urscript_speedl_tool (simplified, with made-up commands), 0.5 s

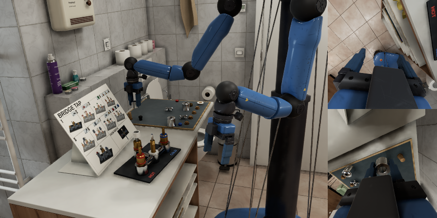R -198 553 1573, -1 100 1, -85 -1 53, 40. L 147 532 924, -18 98 -9, -44 0 90, 94. Base. Camera 1564, -2 36 93, 100 7 0

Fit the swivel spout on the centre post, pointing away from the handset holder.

right: speedl(in_tool([0.124, -0.181, -0.039, -0.09, 0.08, 0.62]), a=5)
right: rq_move(177)
left: speedl(in_tool([0.000, 0.000, 0.000, 0.00, 0.00, 0.00]), a=5)
left: rq_move(0)
set_base([0.000, 0.000, 0.000])
